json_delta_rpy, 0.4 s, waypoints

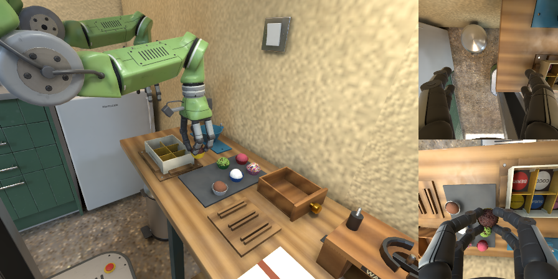R 441 -126 96, 3 -8 -100, 0 100 -8, 16, tips 19 -15 146, 18 16 147, -18 15 146, -18 -16 147. L 444 277 158, 0 0 -100, 0 -100 0, 126, tips 18 74 147, 18 -74 147, -18 -74 147, -18 74 147. Base. Camera 161 -583 388, 51 73 -45, 83 -56 3

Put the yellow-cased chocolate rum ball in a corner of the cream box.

{"right": {"position": {"x": -13.3, "y": 73.8, "z": -14.4}, "rotation": {"roll": -3.4, "pitch": -0.9, "yaw": 0.0}, "grip": 0.01, "thumb": {"thumb_x": -0.1, "thumb_y": 2.9, "thumb_z": -1.0}, "index": {"index_x": 0.0, "index_y": -5.6, "index_z": -1.7}, "middle": {"middle_x": 0.0, "middle_y": -4.9, "middle_z": -1.6}, "ring": {"ring_x": 0.0, "ring_y": 5.4, "ring_z": -1.6}}, "left": {"position": {"x": 0.5, "y": 0.9, "z": -0.4}}, "base": {"forward": 0.1, "left": 0.0, "turn_left": 0.0}}
